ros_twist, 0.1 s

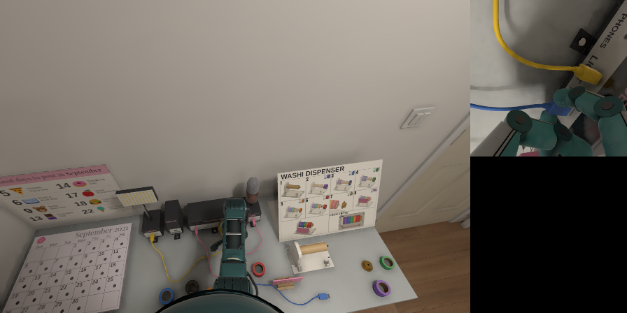R 504 -77 40, 46 0 -89, 89 -4 45, 24, tips 0 30 106, 13 8 152, -14 8 152. Base. Camera 108 -15 913, 67 -12 -74, -18 -98 0

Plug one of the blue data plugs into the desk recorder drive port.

twist: {linear: {x: 0.021, y: -0.004, z: 0.007}, angular: {x: 0.00, y: 0.00, z: 0.00}}
gripper: {position: 0.009}
thumb: {thumb_x: 0.000, thumb_y: 0.000, thumb_z: 0.000}
index: {index_x: 0.000, index_y: 0.000, index_z: 0.000}
middle: {middle_x: 0.000, middle_y: 0.000, middle_z: 0.000}
cmd_vel: {linear: {x: 0.000, y: 0.000}, angular: {z: 0.00}}
